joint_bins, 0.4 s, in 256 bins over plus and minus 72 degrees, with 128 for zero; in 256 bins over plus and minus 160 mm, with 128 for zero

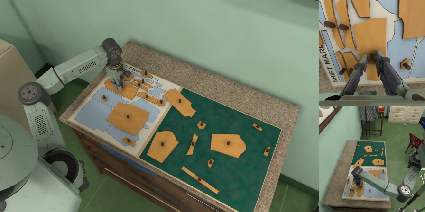R joints -71 98 85 91 82 95 67, 724 229 38, 0 0 -100, -100 -4 0, 21. Torso joints 618. Base. Camera 209 -412 1042, 44 33 -84, 59 -81 -2

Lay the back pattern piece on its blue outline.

128 129 127 128 127 128 128 59 128 128 128 128
